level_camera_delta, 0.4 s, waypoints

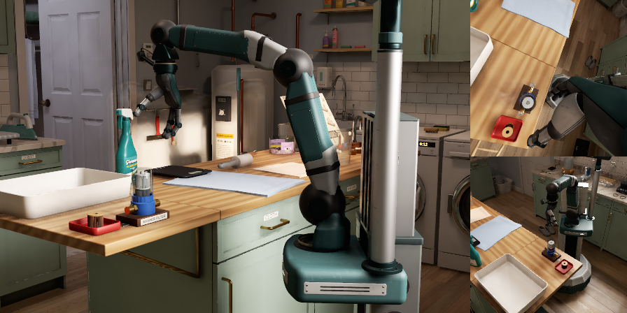R -221 158 1651, -51 80 -32, 67 60 43, 88, tips 15 -5 124, 21 98 125, 4 98 125. Base. Camera 425, 0 15 99, 100 0 0

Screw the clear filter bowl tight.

done
